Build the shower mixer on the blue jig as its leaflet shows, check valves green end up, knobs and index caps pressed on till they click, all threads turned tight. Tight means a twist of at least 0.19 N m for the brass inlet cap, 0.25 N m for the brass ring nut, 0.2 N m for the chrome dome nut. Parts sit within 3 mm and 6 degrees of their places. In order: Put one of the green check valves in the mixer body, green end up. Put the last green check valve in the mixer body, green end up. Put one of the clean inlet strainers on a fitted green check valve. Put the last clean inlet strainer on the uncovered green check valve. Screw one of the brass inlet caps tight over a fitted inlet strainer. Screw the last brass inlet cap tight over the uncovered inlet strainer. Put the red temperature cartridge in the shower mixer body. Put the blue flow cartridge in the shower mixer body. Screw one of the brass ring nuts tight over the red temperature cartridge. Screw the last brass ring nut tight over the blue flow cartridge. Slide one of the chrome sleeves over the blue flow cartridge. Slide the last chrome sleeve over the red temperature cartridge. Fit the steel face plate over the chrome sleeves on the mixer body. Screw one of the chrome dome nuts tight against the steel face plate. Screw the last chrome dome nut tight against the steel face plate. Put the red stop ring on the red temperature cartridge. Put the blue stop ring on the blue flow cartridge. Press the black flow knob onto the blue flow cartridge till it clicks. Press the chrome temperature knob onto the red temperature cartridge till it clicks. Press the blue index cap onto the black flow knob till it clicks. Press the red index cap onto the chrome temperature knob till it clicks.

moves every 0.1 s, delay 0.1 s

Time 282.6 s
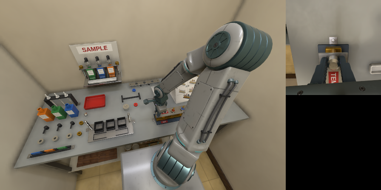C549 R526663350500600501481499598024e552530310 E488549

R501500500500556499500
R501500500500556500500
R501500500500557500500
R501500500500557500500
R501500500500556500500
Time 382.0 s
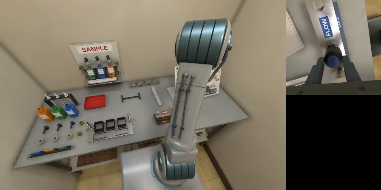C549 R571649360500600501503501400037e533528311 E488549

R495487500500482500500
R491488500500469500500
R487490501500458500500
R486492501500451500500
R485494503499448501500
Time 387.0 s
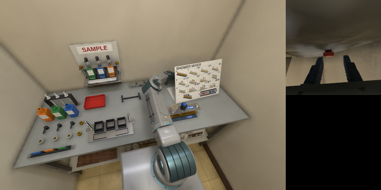C549 R594677467573545551443500582040e514616365 E488549

R500500500
R501501500
R505502501
R510504502
R513506503
R513506503
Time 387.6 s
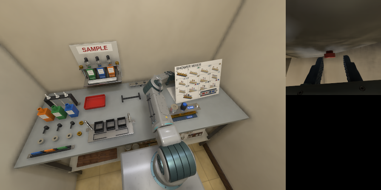C549 R597678467573545551443500582040e516618365 E488549

R511504503
R509502502
hold
R502501500
hold
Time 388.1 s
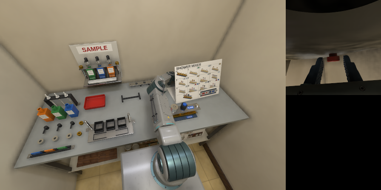C549 R601679469573545551443500582040e521620366 E488549

R500500500500500500461
hold
hold
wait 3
R495497499
R489493498
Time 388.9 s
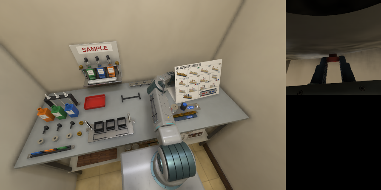C549 R601679469573545551443500582024e521620366 E488549

R477488494
R467485490
R457482485
R453481481e448478484
R452480476e447478481
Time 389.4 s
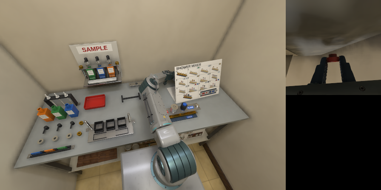C549 R588673465573545552442499582024e507612363 E488549

R453481473e449478477
R455481470e452477474
R457481467e455478472
R460480464499503500500e458477469
R464480461499505500500
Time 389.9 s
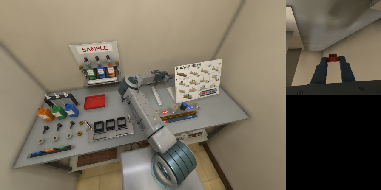C549 R563664450573545552442499582024e480601351 E488549

R468480458500507500500
R471480455500508500500
R475480452500510500500
R480480450500512500500
R485480448500513500500
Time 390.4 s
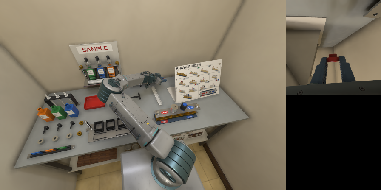C549 R547654428578546543452499588024e463589333 E488549

R489481447499514500500e483484468
R494483445499516499500e486486471
R498484444499517499500e489486473
R503485444500517500500e492485476
R507487444500518500500
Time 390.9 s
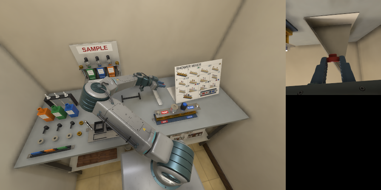C549 R542644400586545522475500597024e454580316 E488549

R511490444500518500500
R514492444500518500500
R518496445499517500500e499493491
R521501448499516500500e499498496
R521507456500513500500
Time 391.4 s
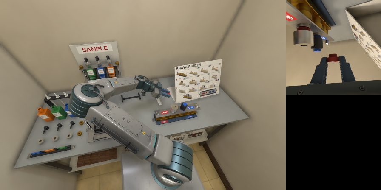C549 R547640371589546496505500600024e452574307 E488549

R519511466500508500500
R513513479
R507512490
R502507497500501500500
hold
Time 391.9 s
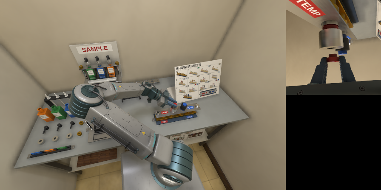C549 R555645356588546485517500599024e452575308 E488549

hold
hold
R501502500
R502505500
R501508500
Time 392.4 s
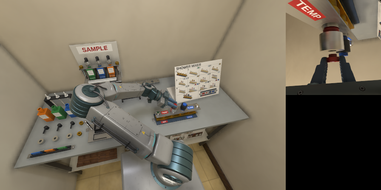C549 R556646355587546484518500598024e452575309 E488549

R500509500
R500506500
hold
hold
R500502500500500500510
hold
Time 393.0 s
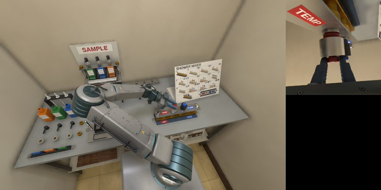C549 R556649356588545484518500598024e452578310 E488549

hold
hold
R499501500501500505500
R496499501502500511500
R496498501503500516500
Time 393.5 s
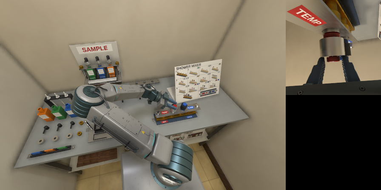C549 R556649355587547484518500598034e453576310 E488549

R498498500503500517500
R500500500503500517500e530460499
R501501500503500517500
R501501500503500516500
R501501500503500516500
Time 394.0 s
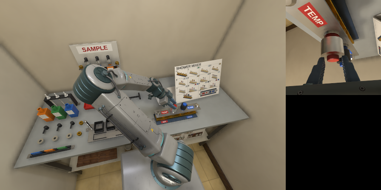C549 R555648356570571487518500598034e467555309 E488549

R500501500503500517500
R500501500503500517500
R501501500503500517500
R501502500503500517500
R500502500503500517500
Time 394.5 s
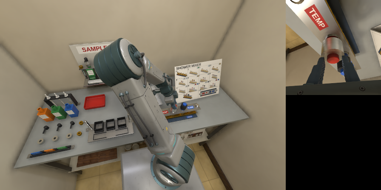C549 R555649356546588492518500598034e489537309 E488549

R500501500503500516500
R499501500503500516500
R499501500503500517500
R498501500503500517500
R497501500504500517500
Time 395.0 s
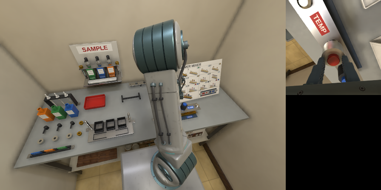C549 R555649356518598497518500598034e512528306 E488549

R497501501503500513500
R499500500501500507500
hold
hold
hold
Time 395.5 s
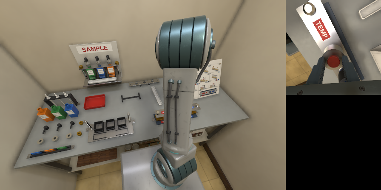C549 R554650356500600500518500598034e521526306 E488549

R500500500500500500467
hold
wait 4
R500502500
R500505500
R500506500
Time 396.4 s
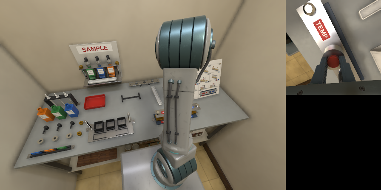C549 R554650356500600500518500598024e521526306 E488549

R500507500
R500507500
R500508500
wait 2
R500506500
R500503500
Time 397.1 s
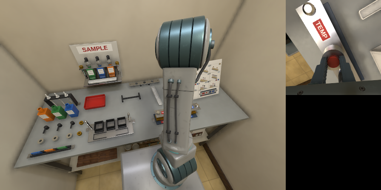C549 R554650356500600501518499598024e521527307 E488549

R500501500e496500501
R500499500
hold
hold
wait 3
R500498500
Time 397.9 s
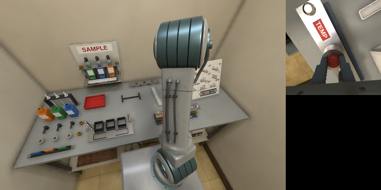C549 R554650356500600500517500598024e520527306 E488549

hold
hold
R500498500500500500513
hold
hold
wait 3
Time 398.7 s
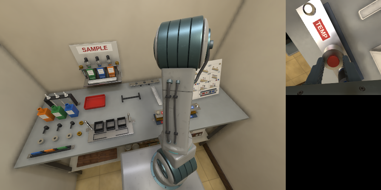C549 R554649356500600500517500598037e520526306 E488549

hold
hold
R500501500
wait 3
R500495499
R501489498
R502481493
